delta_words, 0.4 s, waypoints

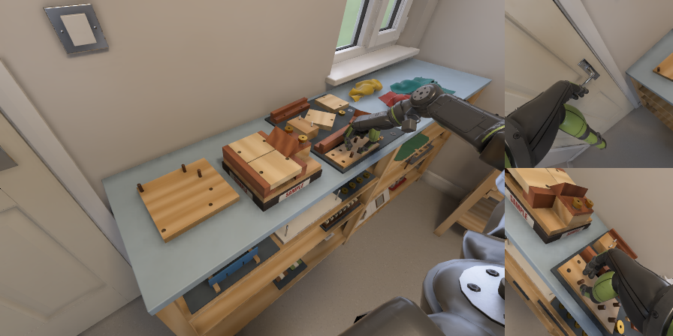R 329 455 576, -5 100 4, -83 -6 55, 19, tips 15 30 124, 24 64 125, 6 64 125, -10 40 66, -21 39 60. L -499 195 180, 0 100 0, 45 0 -89, 96, tips 15 12 123, 21 -106 124, 4 -106 125, -13 -107 122, -28 -104 102. Base. Camera 513, 0 69 73, 100 0 0

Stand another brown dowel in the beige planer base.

R down 15 open 1t500500500i500501500m500501500r500500500l500500499 L right 0 tipaway 0 B500500500
